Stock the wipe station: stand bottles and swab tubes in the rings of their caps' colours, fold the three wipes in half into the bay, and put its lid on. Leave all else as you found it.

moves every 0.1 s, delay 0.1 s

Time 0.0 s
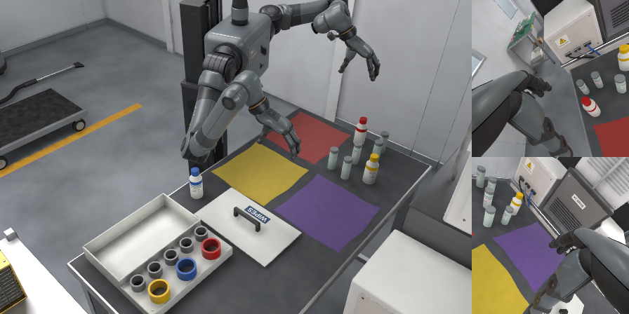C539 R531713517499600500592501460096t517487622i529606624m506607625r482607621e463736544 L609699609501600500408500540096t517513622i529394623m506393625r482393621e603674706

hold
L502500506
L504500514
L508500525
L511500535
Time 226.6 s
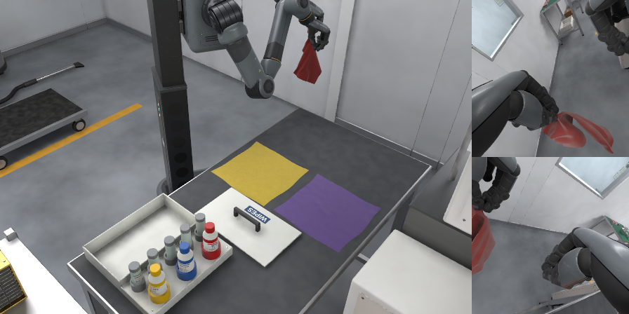C539 R580705674499600499598501519000t516541623i524552625m506549624r487540563e520717615 L583705717501600501401501516000t515458623i524448624m506450625r486457556e495667786

Rt500502499r500501498
hold
Ri500498499m500499499r500501500
Rr500500501
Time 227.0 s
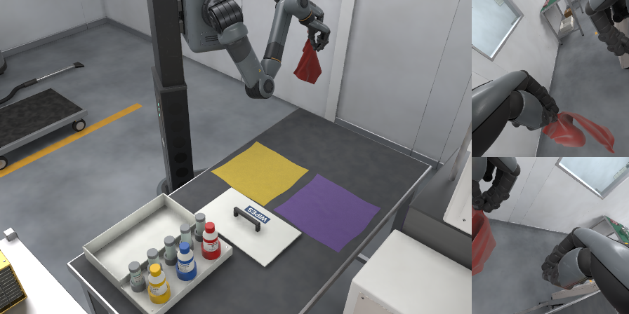C539 R580705674499600499598501519000t516540623i524552625m506550624r487541560e520717615 L583705717501600501401501516000t515458623i524448624m506450625r486457556e495667786

hold
B500500499
B500500493
B500500483
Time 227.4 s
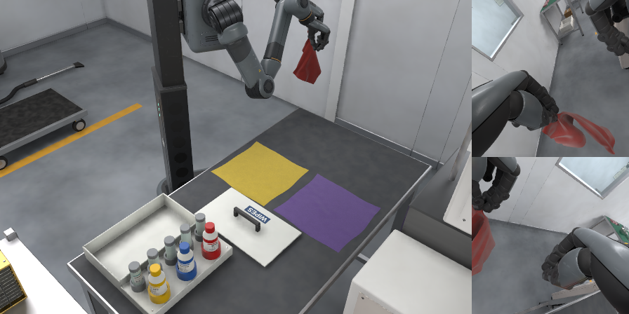C539 R580705674499600499598501519000t516540623i524552625m506550624r487541561e520717615 L583705717501600501401501516000t515458623i524448624m506450625r486457556e495667786

Rt501503499 B500500471
R500500498 L500500498 B500500460
B500500451
L500500498 B500500443
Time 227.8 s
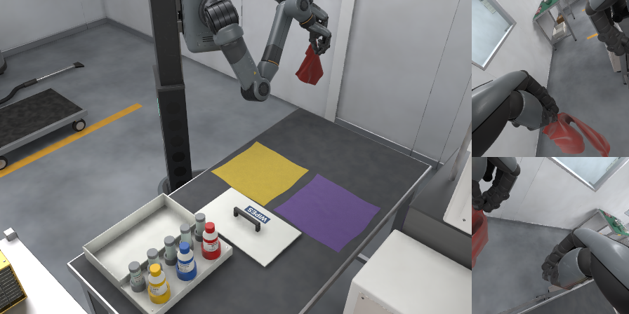C539 R580705660499600499600501508000t517541623i524552625m506550624r487541561e514717608 L588705702501600500404501527000t515458623i524448624m506450625r486457556e508667780

B500500436
R499500499 L500499499 B500500430
B500500426
B500500421
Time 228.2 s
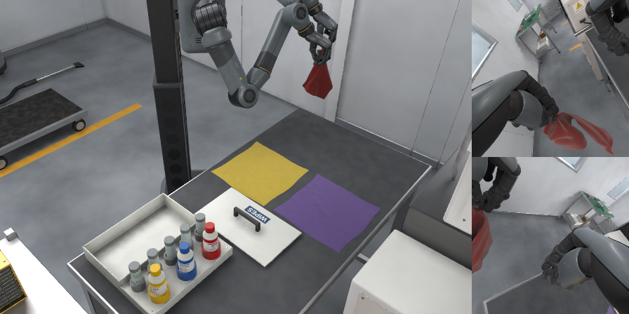C539 R576705634499600499599501487000t517541623i524552625m506550624r487541561e500717597 L592704674501600500411501545000t515458623i524448624m506450625r486457556e530667767

Ri500497499 B500500419
B500500419
B500500421
Ri500498499 B500500422
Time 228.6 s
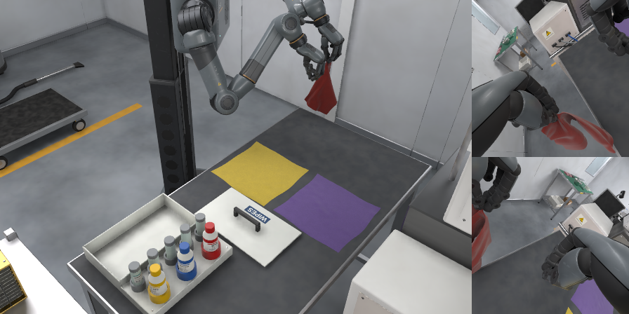C539 R566705609499600500594501467000t516540623i524552625m506550624r487541561e487717589 L590704644501600500422500563000t515458623i524448624m506450625r486457556e547667751

B500500426
B500500431
B500500438
B500500446
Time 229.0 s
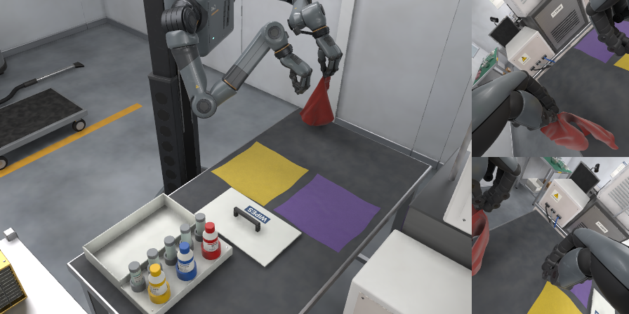C539 R549705584499600500584501445000t517541623i524552624m506550624r487541561e465717583 L581704612501600500440500580000t515458623i524449624m506449625r486457556e566667723

L500500501 B500500456
R501499501 B500500466
L501500502 B500500476
R501500501 B500500486
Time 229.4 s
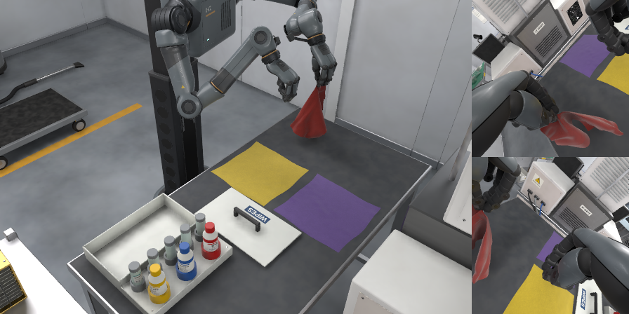C539 R539705574499600500577501437000t517541623i524552624m506550624r487541561e456717583 L574704599501600500449500586000t515457623i524449624m506449625r486457556e571667711

R501500502 L501500502
hold
hold
hold
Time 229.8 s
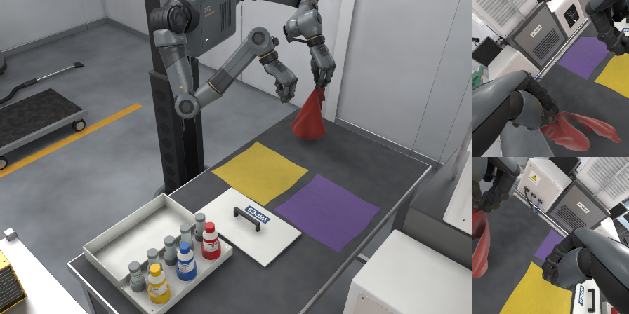C539 R539705574499600500577501436000t517541623i524552624m506550624r487541561e455717583 L574705598501600500450501586000t515457623i524449624m506449625r486457556e572667710

hold
hold
hold
hold
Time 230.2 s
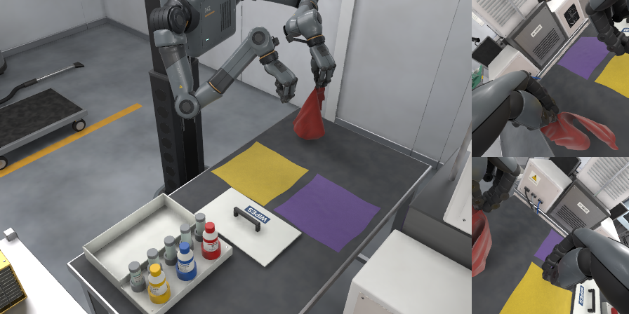C539 R539705574499600500577501436000t517541623i524552624m506550624r487541561e455717583 L574705598501600500449501586000t515457623i524449624m506449625r486457556e572667710

hold
hold
hold
hold
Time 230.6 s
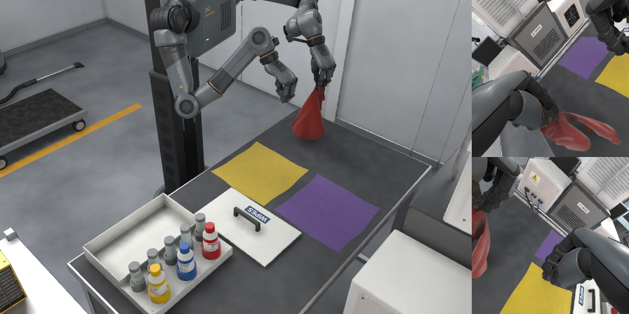C539 R539705574499600500577501436000t517541623i524552624m506550624r487541561e455717583 L574705599501600500449501586000t515457623i524449624m506449625r486457556e572667710

hold
hold
hold
hold
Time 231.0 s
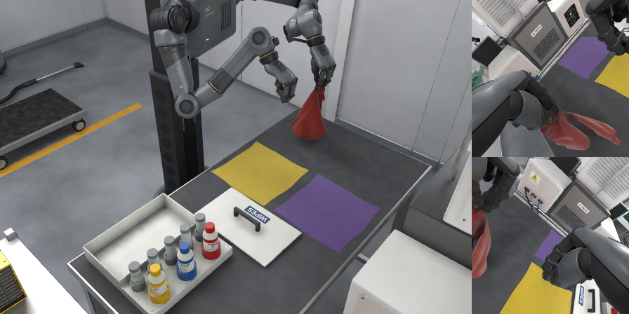C539 R539705574499600500577501436000t517541623i524552624m506550624r487541561e455717583 L574705599501600500449501586000t515457623i524449624m506449625r486457556e572667710

hold
hold
hold
hold
R501502501501502498500t500502499i500499500 L502499499500499500500
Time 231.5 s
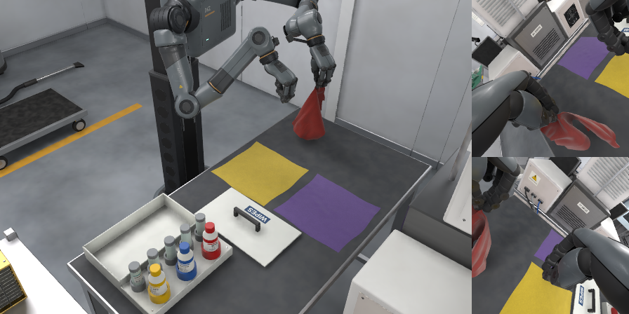C539 R539705574499600500577501436000t517541623i524552624m506550624r487541561e455717583 L574705598501600500449501586000t515457623i524449624m506449625r486457556e572667710

R502504502502504496500t500501499i500501500m500501500r500500502 L503498497500498500500
R502507502502506493500t500494500i501507500m500509501r500499504 L505497494500497500500
R503509503503507491500t500497501i500504500m500506501r500499505 L506497493500496500500
R504509503503508490500t500492501i501508500m500509501 L506496492500496500500
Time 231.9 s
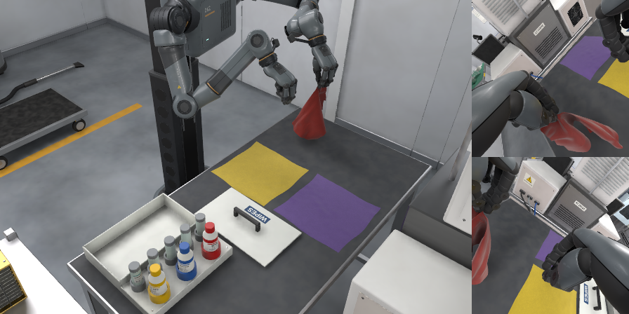C539 R540708575508600503571496430003t516537623i524556625m506556625r487540565e451719586 L576704596501600500446500584000t515457623i524449624m506449625r486457556e572667707

R504510504504509489500t500497500i500503500m500504500 L506496492500495500500
R504511505504510489500t500493500i501508500m500508500 L506496491500495500500
R504511504504510489500t500498500i500502500m500502500 L506497491500495499500
R505511504504509489500t500494500i501506500m500506500 L505497493500495499500
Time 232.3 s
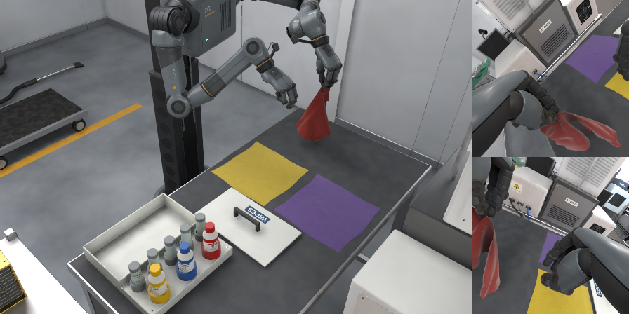C539 R543712577525597506559490420016t516531623i525563625m506563625r487540566e444722593 L579702593501600500440500580000t515457623i524449624m506449625r486457556e572667703

R505511504503509489500t500497500i500502500m500502500 L503498495500495500500
R504511505503509489500t500493500i501507500m500507500e483502507 L502498496500495500500
R504512505504509489500t500498500i500502500m500502500e483501506 L502499496500495500500
R504512504504510489500t501493500i501506500m500506500e485501510 L502499495499495500500
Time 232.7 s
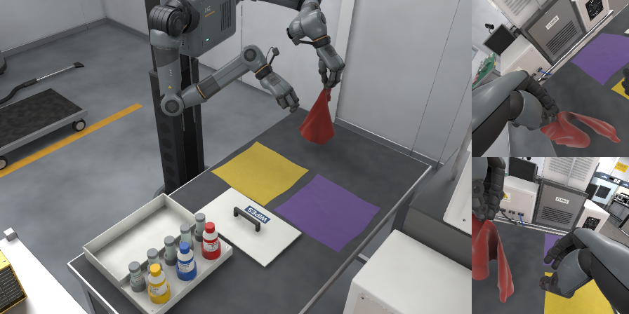C539 R545716579539592507547486413025t516526623i525568625m506568625r487540566e439723597 L580701591501600500434500576000t515457623i524449624m506449625r486457556e572667700

R505511504504510489500t501498500i500502500m500502500e487501508 L502498496500495500500
R505511505504509489500t500494500i501506500m500506500e488501508 L502498496500495500500
R505512505504509489500t500498500i500502500m500502500e489501511 L501498496500495500500
R505512505504509489500t500495500i500504500m500504500e491500507 L501499496500495499500
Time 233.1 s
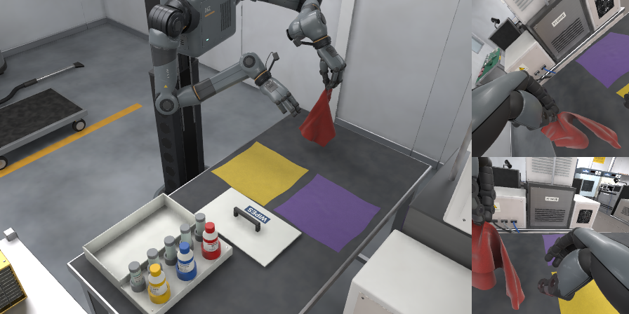C539 R548721580554584505531486406035t517521623i526573625m506573625r487540566e433724600 L580701589501600500429500570000t515457623i524449624m506449625r486457556e572667697

R505512506504509489500t500498500i500502500m500502500e492499500 L501499496500495499500
R504512505504510489500t500496500i500503500m500503500e494499504 L501499495500495500500t506469484
R505512504504510489500t500498500e496500510 L501498495500494500500
R505512505504509489500t500497500i500503500m500503500e498500505 L501498496500495500500
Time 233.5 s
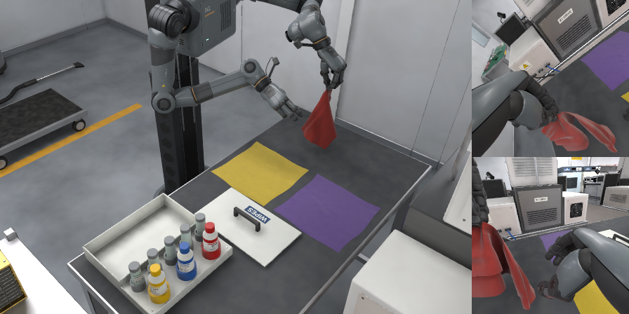C539 R550726582568574501515488402042t517518623i526576625m506576625r487540566e430724603 L581700587501600500424501565000t515457623i524449624m506449625r486457556e572667694

R505512506504509489500e499500498 L501499496500495500500
R505510505503508490500t500497500i500503500m500502500e501500499 L501499496500495500500
R504509504503507492500m500502500e503500499 L501499497500496500500
R503507503503505494500t500498500e502500499 L500499498500497500500
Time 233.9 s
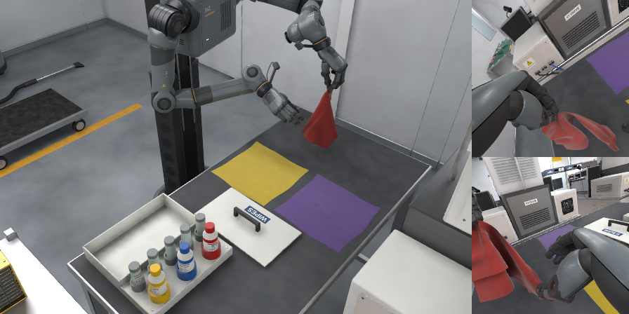C539 R553730584578563495501491400048t517515623i526579625m506579625r487540566e429724604 L581700585501600500419501559000t515457623i524449624m506449625r486457556e571667690

R502504502502504495500e502500501 L500499498500498500500
R501502502
hold
R500500500
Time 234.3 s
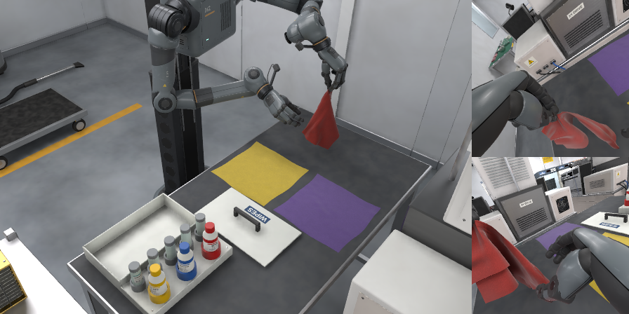C539 R554732585581558492495494400050t517514623i527580625m506580625r487540566e430724604 L582699585501600500418501557000t515457623i524449624m506449625r486457556e571667689

hold
hold
hold
hold
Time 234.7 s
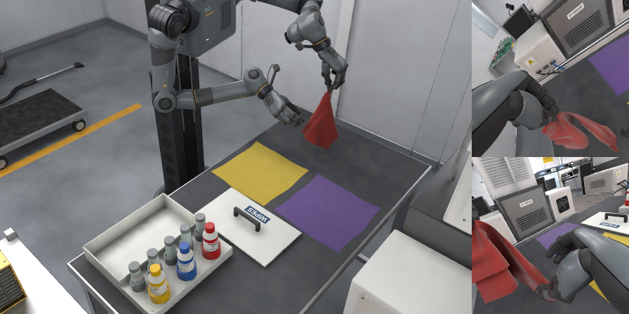C539 R554732585581558492495494400050t517514623i527580625m506580625r487540566e430724604 L582699585501600500418501557000t515457623i524449624m506449625r486457556e571667689

hold
hold
hold
hold
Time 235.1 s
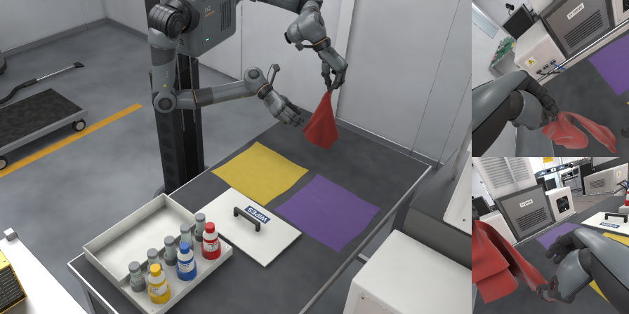C539 R554732585581558492495494400050t517514623i527580625m506580625r487540566e430724604 L582699585501600500418501557000t515457623i524449624m506449625r486457556e571667689

hold
R501500501501502500500e503500498
R502501501501504499500m500499500e506500496
R503503501502505498500e508501497
R504504501503506498500t500501500i500499500e510501499
R505503503503508498500e514501497
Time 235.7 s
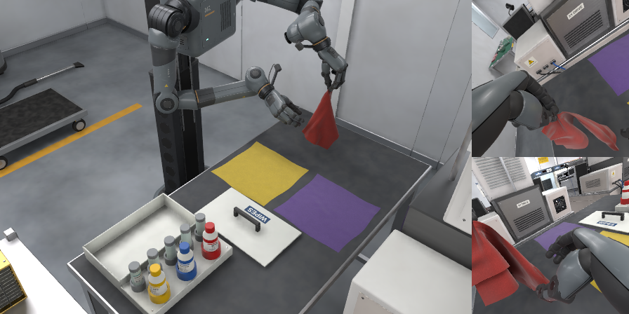C539 R554733585581557489489496401049t517514623i527580625m506579625r487540566e433724603 L582700585501600500418501557000t515457623i524449624m506449625r486457556e571667689

R505503503503509498500m500499500e515500495
R505504502503508498500t500501500i500499500e514500500
R505504502503508498500e513501507
R507505502503508497500t500505500i500498500m500498499
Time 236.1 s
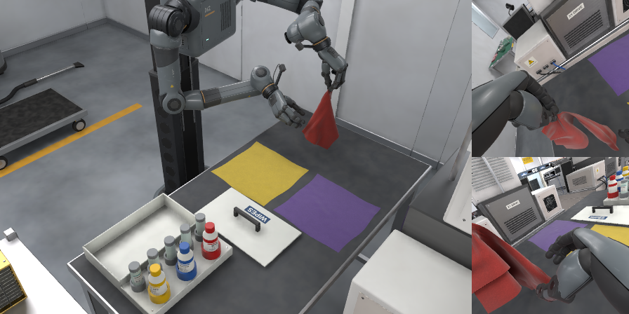C539 R556734586581555482478500402048t517514623i526579625m506579625r487540566e438724602 L582699585501600500418501557000t515457623i524449624m506449625r486457556e571667689

R509506501503507498500t500502500i500498500m500497500
R513508498502504499500t500504500i500498500m500497500
R515510497t501510499i500494499m500495499r500500498
R513509496t500501500i500499500m500499500r500501500
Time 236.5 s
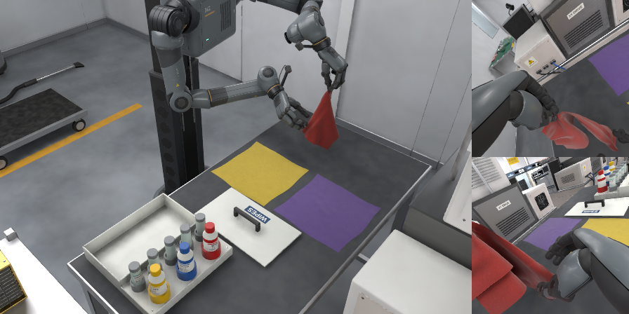C539 R561737586581554476469505405042t517518623i526577625m506576625r487540566e445724606 L582699585501600500418501557000t515457623i524449624m506449625r486457556e571667689

R509506497i500500501r500500501
R505503499i500501500
Rm500501500
hold
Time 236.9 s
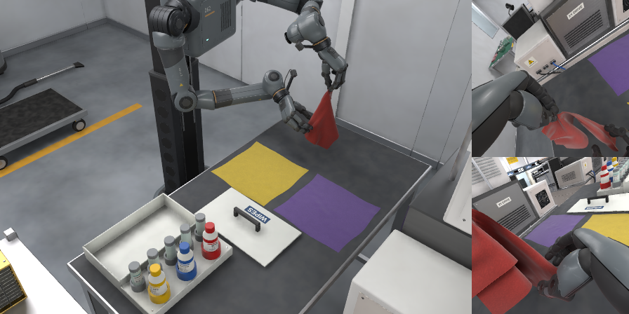C539 R565739585581554476469505405039t517519623i526575625m506575625r487540567e448724606 L582699585501600500418501557000t515457623i524449624m506449625r486457556e571667689

R499500500
hold
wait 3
R500500500t500501500
R501501497t500505500i500496500m500495500
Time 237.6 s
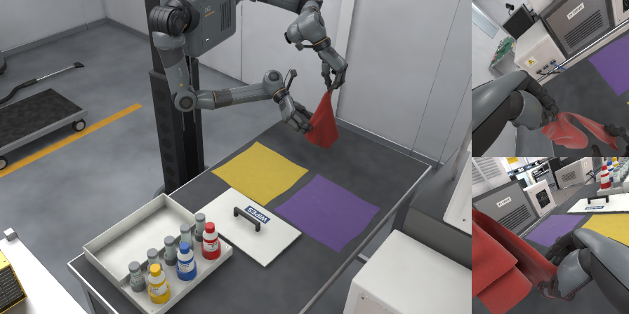C539 R565740585581554476469505405039t517519623i526575624m506575624r487540567e448724606 L582699585501600500418501557000t515457623i524449624m506449625r486457556e571667689

R501502495
Rt500504500i500496500m500495500
Rt500504500i500496500m500495500
Rm500495500
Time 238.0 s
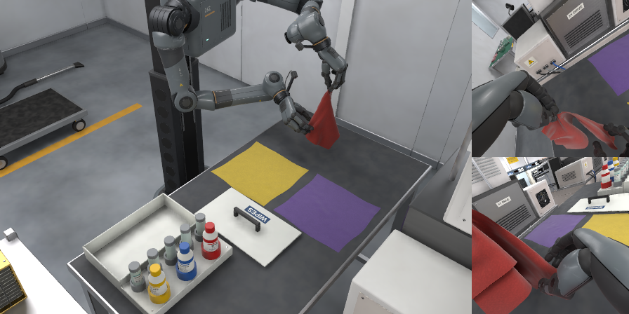C539 R565740583581554476469505405030t517524623i526570624m506570624r487540567e448724605 L582700585501600500418501557000t515457623i524449624m506449625r486457556e571667689

Rt500504500i500496500m500495500
Rt500504500i500496500m500495500
Rt500504500m500495500
Rt500504500i500496500m500495500
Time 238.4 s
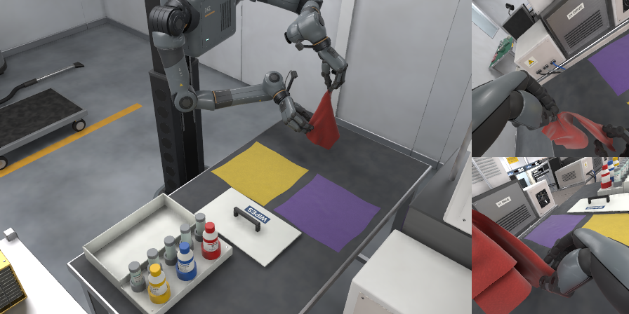C539 R565740583581554476469505405018t517529624i525565624m506562625r487540567e448724605 L582699585501600500418501557000t515457623i524449624m506449625r486457556e571667689

Rt500504500i500496500m500495500
Rt500504500i500496500m500495500
Rt500504500i500496500m500495500
Rt500504500i500496500m500495500
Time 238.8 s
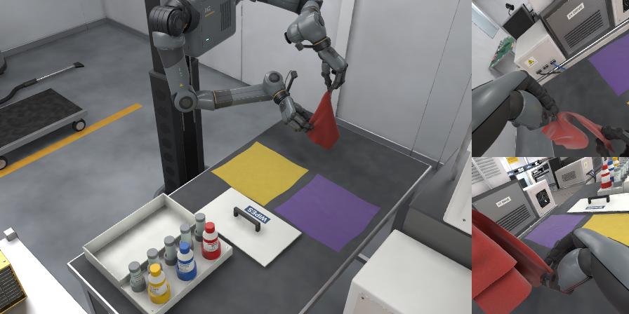C539 R565740583581554476469505405009t517533624i525561624m506557625r487540567e448724605 L582699585501600500418501557000t515457623i524449624m506449625r486457556e571667689

Rt500504500i500496500m500495500
Rt500505500i500496500m500495500
Rt500505500i500496500m500495500
Rt500505500i500495500m500495500
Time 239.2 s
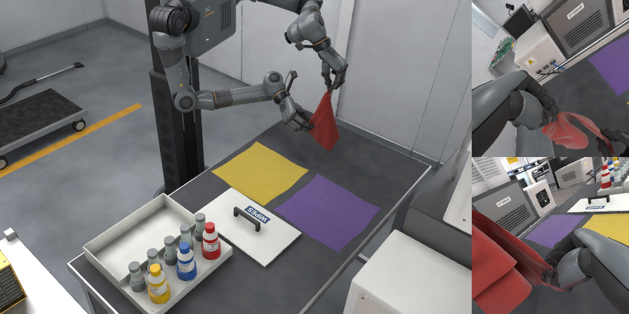C539 R565740583581554476469505405000t517537624i524556625m506551625r487540567e448724605 L582699585501600500418501557000t515457623i524449624m506449625r486457556e571667689

Rt500507499i499495500m500496499
Rt500503499i499494499
Rt500505499i499494499m500496498
Rt501518494i499492497m500490495r500500499
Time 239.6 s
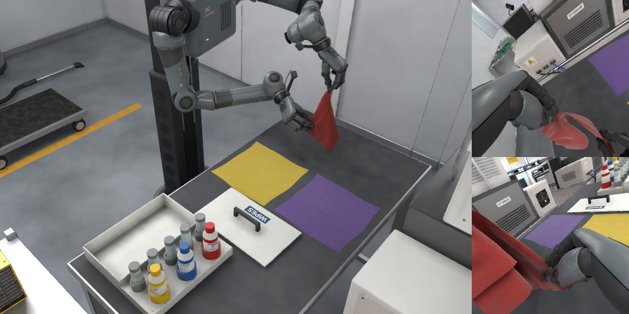C539 R565740583581554476469505405000t517536625i524553625m506551626r487540567e448724605 L582699585501600500418501557000t515457623i524449624m506449625r486457556e571667689

Rt503530488i499487494m500485491r500500497
Rt505539482i499483492m500481488
Rt505538482r500500497
Rr500500497
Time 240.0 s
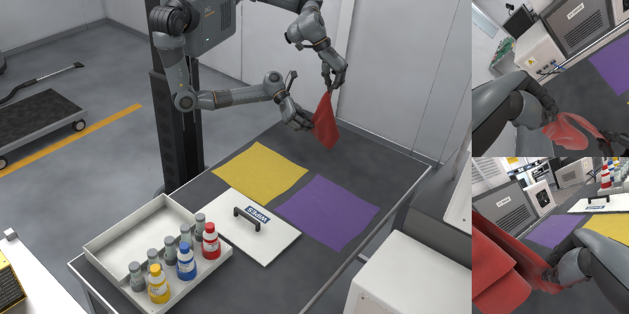C539 R565740583581554476469505405000t516539624i524553625m506550626r487540564e448724605 L582699585501600500418501557000t515457623i524449624m506449625r486457556e571667689

Rr500500497
Rr500500497
Rr500500497
hold
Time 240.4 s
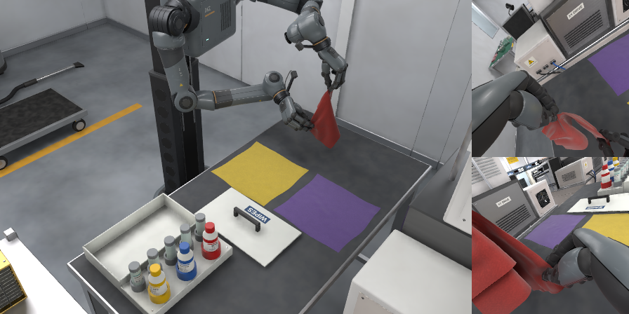C539 R565740583581554476469505405000t516539624i524553625m506550626r487540560e448724605 L582699585501600500418501557000t515457623i524449624m506449625r486457556e571667689

Rr500501498
hold
Rr500501499
Rr500501499
Rr500501499
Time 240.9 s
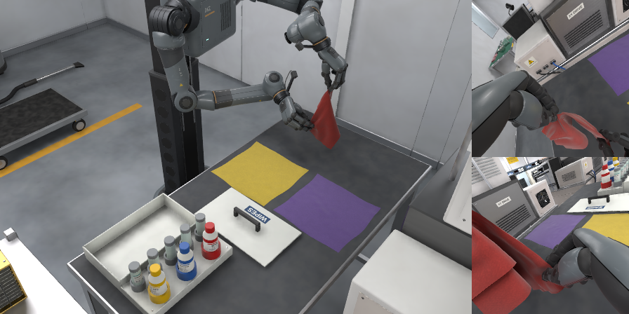C539 R565740583581554476469505405000t516539624i524553625m506550626r487541558e448724605 L582699585501600500418501557000t515457623i524449624m506449625r486457556e571667689

Rr500501499
Rr500501499
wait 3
R498498498499498501500 L498500501
R497497496498495503500 L497499503500499500500
R495495494496492504500 L496498504
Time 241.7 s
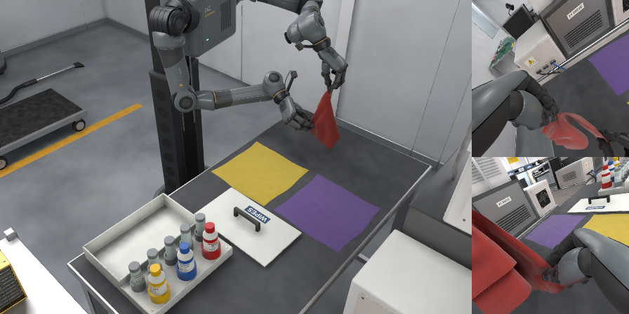C539 R565740583581554477471504404000t516539624i524553625m506550626r486543556e447724604 L581700585501600500418501557000t515457623i524449624m506449625r486457556e571667689

R494493493495490505500 L495498505500499500500
R493493492495489506500 L494498505500498500500
R493493491495488506500 L493498505
R493492491495487506500e485496478 L493498506500498500500
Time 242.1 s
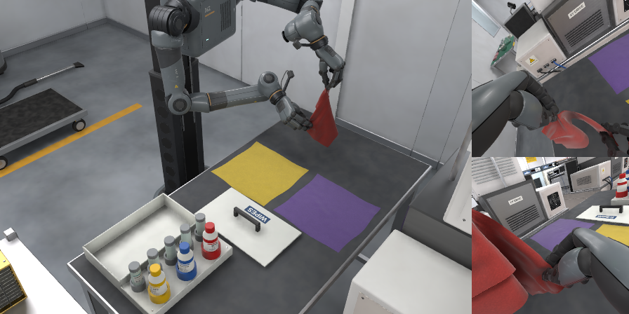C539 R563738581579559485484496401000t516539624i524553625m506550626r486543556e443724599 L579699587501600500417501555000t515457623i524449624m506449625r486457556e571667690

R493491491494488507500e486495477 L493498506
R493491491494488507500 L493499505501499500500
R494491492495488506500 L493499505501498500500
R494491492495488506500 L493499505
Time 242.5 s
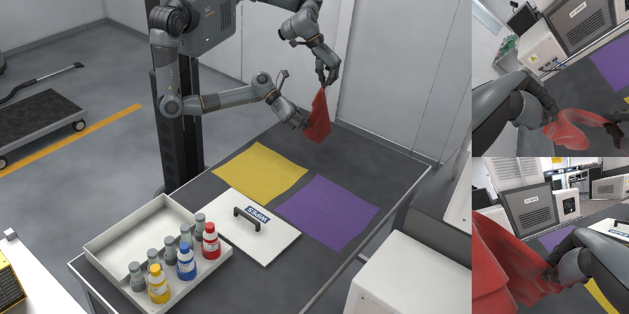C539 R559734577575566494503488401000t516539624i524553625m506550626r486543556e436722590 L576698589501600500416501554000t515457623i524449624m506449625r486457556e571667691

R494491492494487507500 L493499505500499500500
R494491492494487507500 L493499505500498500500
R494491492495488506500 L493499505
R494491493495488506500e491486475 L493500505500499500500
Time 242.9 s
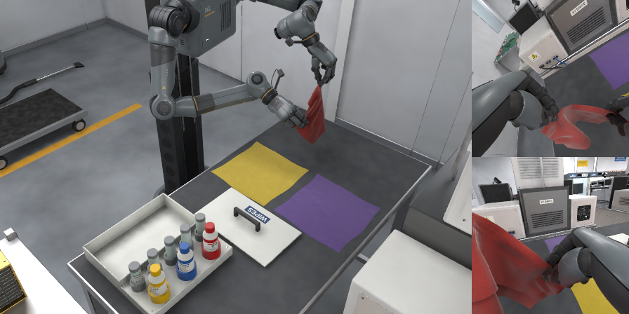C539 R557731574568573502524481405000t516539624i524553625m506550626r486543556e431718581 L573698591501600500414501551000t515457623i524449624m506449625r486457556e571668692

R495490494494487507500 L493500505500498500500
R495490493494487507500 L493500504
R495490493495488507500 L492500504500498500500e501497501
R495490493495488507500 L492500504e501497501
